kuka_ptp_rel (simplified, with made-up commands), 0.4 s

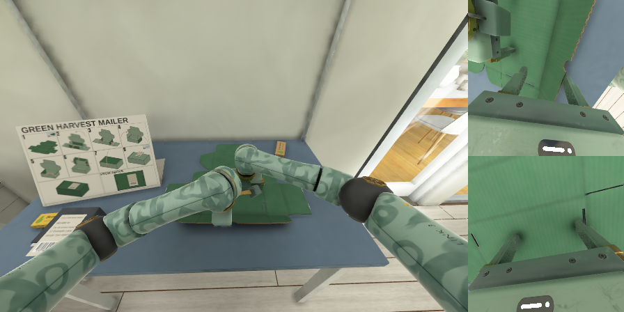R joints 80 11 -83 71 88 -96 90, 591 -41 17, 21 0 -98, 0 -100 0, 110. L joints 62 15 -66 114 91 -141 40, 460 28 78, 34 -1 -94, -94 0 -34, 71. Torso joints 257. Base. Head 0 39. Camera 181 0 524, 78 0 -63, 0 -100 0

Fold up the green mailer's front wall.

R: PTP_REL {A1 0.02, A2 0.28, A3 -0.06, A4 0.64, A5 0.00, A6 -0.12, A7 0.40}
R: GRIP(110.0)
L: PTP_REL {A1 -3.31, A2 9.40, A3 1.09, A4 8.28, A5 -3.47, A6 3.72, A7 -3.27}
L: GRIP(70.0)
